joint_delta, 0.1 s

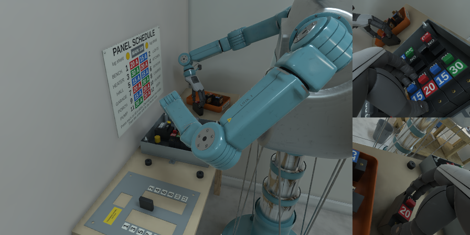R joints 63 32 -82 45 109 -88 -128, 444 -275 56, 0 0 -100, -71 70 0, 59, tips 15 10 124, 24 84 125, 6 84 125. L joints 40 26 -59 90 70 -62 -44, 399 44 67, 0 -1 -100, -3 100 -1, 37, tips 15 -20 124, 24 -72 126, 6 -72 125. Torso joints 450. Base. Camera 137 806 631, 32 -80 -51, -94 -35 -3

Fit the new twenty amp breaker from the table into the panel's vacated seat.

R497507500520499506511493t500506500i500497500m500497500 L502502501505498497506485t503464488i498519495m499518493 B500500500
